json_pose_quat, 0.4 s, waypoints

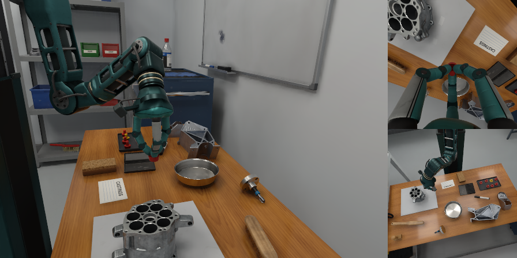R 340 -176 176, 0 1 -100, -17 98 1, 6, tips 0 -11 152, 9 5 152, -10 6 151. Base. Camera 332 -762 427, 18 93 -31, 98 -17 3
{"arm": {"position": [0.340, -0.176, 0.176], "rotation": [0.000, 0.087, -0.996, -0.005], "gripper": 0.006, "thumb": [0.000, -0.011, 0.152], "index": [0.009, 0.005, 0.152], "middle": [-0.010, 0.006, 0.151]}, "base": [0.000, 0.000, 0.000]}

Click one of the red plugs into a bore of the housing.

{"arm": {"position": [0.358, -0.314, 0.168], "rotation": [0.003, -0.116, -0.993, -0.001], "gripper": 0.024, "thumb": [0.000, 0.014, 0.136], "index": [-0.022, -0.013, 0.125], "middle": [0.020, -0.011, 0.127]}}
